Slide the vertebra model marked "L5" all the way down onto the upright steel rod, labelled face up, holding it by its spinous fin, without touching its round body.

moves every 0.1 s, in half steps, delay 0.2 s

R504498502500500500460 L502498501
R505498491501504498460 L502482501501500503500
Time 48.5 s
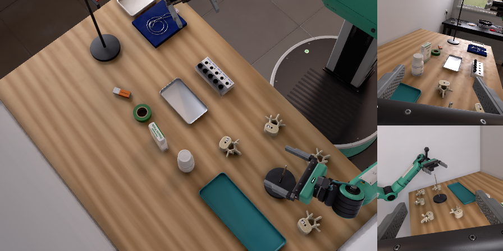C568 R484836468541510409409500459110e499898568 L535860360418520553555502584110e643896383

R508500477505512496460 L501456503504500505500
R514504460507522490460 L499426506507500508500
R518506449511528488465 L496408507510500512500
R518508440512532486500 L494396506510500515500
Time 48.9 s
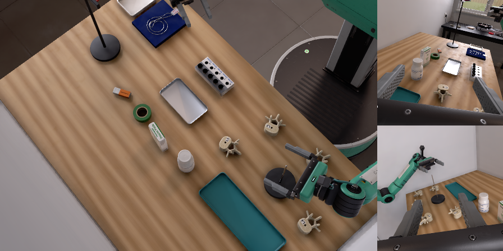C568 R485836464536511407407503464047e499898568 L535854360417517554555502584110e642895382

R518508437513534484500e480478496 L494396506511500513500e461470493
R519510438513534484500e475478482 L496394507511500513500
R518508440512534486500e473480470 L496394507511500513500
R517508441512534486500e473486449 L496394507511500513500
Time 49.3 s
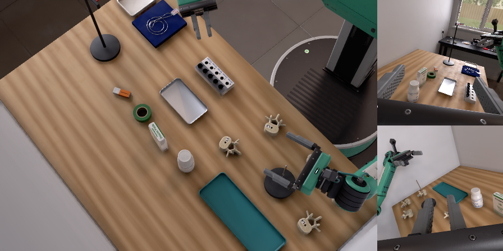C568 R489839450513518403402518490023e495893568 L533830362416504554555500584110e634888379

R518508440513534484500e475494428 L496392507510500515500
R518510440513534484500e480500410 L496394507510500515500
R519508442512534486500e485504399 L496394507511500513500
R519508442512534486500 L496394507511500513500
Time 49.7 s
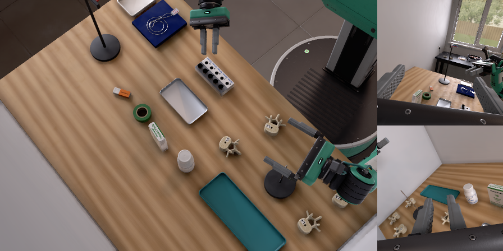C568 R492841437492527404405528515023e490892555 L532808363417492555555499584110e626879378

R521508443513534484500 L496394507511500513500
R520508445513534484500 L497408505510498512500
R520508445514534487500 L500426504508498511500
R521510443514534487500 L500454504505500507500
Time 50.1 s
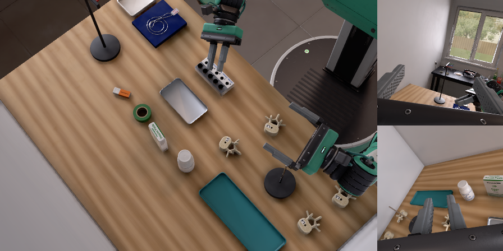C568 R495843426475536410414535537023e488892537 L530789364418482554555497583110e621872376

R521510443513534484500e514478388 L501480503
R521510443513534484500e500454405
R519508447512534486500e490436420
R519510451512534486500e490432429
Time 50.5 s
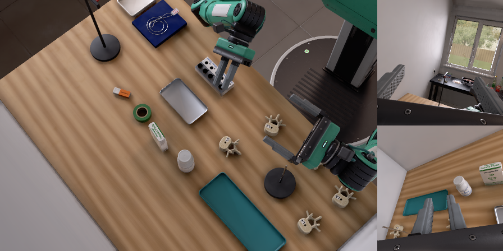C568 R500845412458549424433539563023e490886509 L530781365418477553555496583110e618867376

R520514454513534484500e496432430
R518518457513534484500e501436437
R518524462513532484500e505438444 L504498502
R515530467513532484500e506444451
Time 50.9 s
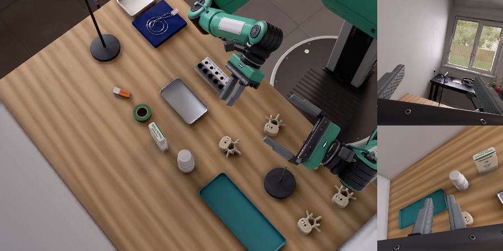C568 R503848403448559439452539578023e489875497 L530781365418477553555497583110e618867376

R513534471513534484500e508450455
R513540475510534485500e510454460
R513544480510532485500e512462465
R509550487513532484500e511466470
